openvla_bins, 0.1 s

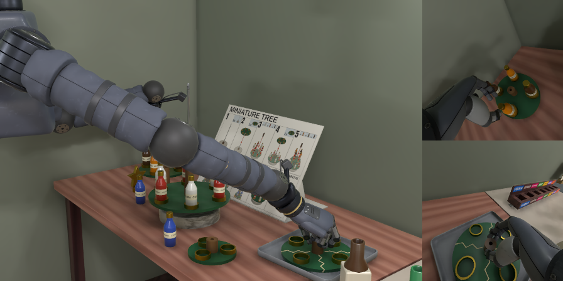R 265 249 1327, 11 77 63, 96 7 -26, 21, tips 15 28 124, 24 64 125, 6 64 125, -10 43 56, -22 42 51. L -204 0 1911, 0 97 25, 27 24 -93, 28, tips 15 -25 124, 24 -68 125, 6 -68 125, -10 -40 66, -22 -40 59. Base. Camera 1409, 0 -97 -26

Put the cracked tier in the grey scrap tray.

128 128 128 128 128 128 17 128 126 129 128 129 128 128 129 128 128 128 128 128 128 128 129 127 131 129 127 125 81 128 130 128 128 126 128 128 126 128 128 128 128 128 128 128 128 128 128
